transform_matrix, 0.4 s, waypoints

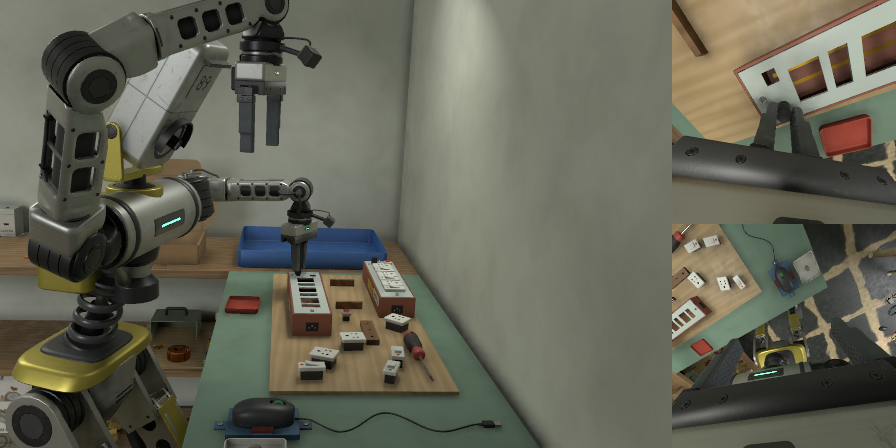R 323 -110 1291, 0 0 -100, 0 -100 0, 110. L 211 552 895, 0 0 -100, -31 -95 0, 17. Base. Camera 660 -1086 1390, -20 95 -22, 97 22 5
right matrix: 1.000 -0.001 0.000 0.323 -0.001 -1.000 0.000 -0.110 0.000 0.000 -1.000 1.291; gripper: 0.110
left matrix: 0.952 -0.305 0.002 0.211 -0.305 -0.952 0.000 0.552 0.002 -0.001 -1.000 0.895; gripper: 0.017
base: 0.000 0.000 0.000

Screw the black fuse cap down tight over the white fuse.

left matrix: 0.872 -0.489 0.003 0.211 -0.489 -0.872 0.000 0.552 0.003 -0.001 -1.000 0.891; gripper: 0.013
